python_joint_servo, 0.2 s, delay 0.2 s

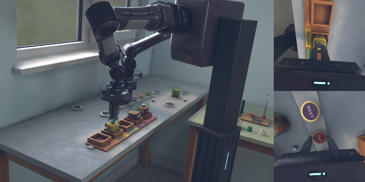R joints 77 -1 -117 58 -61 2 63, 502 6 854, 0 0 -100, -100 0 0, 47. L joints 67 92 -111 133 -54 -28 49, 225 326 911, 0 0 -100, 95 30 0, 11. Torso joints 854. Base. Camera -722 1136 1421, 68 -67 -29, -68 -73 9
right.servo_j([1.341, -0.010, -2.036, 1.020, -1.056, 0.032, 1.092])
right.gripper.move(0.047)
left.servo_j([1.170, 1.606, -1.943, 2.319, -0.939, -0.486, 0.854])
left.gripper.move(0.011)
torso.move(0.854)
base.move(0.000, 0.000, 0.000)

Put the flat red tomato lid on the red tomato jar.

right.servo_j([1.363, 0.006, -2.020, 1.059, -1.077, 0.027, 1.106])
right.gripper.move(0.042)
left.servo_j([1.185, 1.632, -1.918, 2.349, -0.984, -0.472, 0.874])
left.gripper.move(0.012)
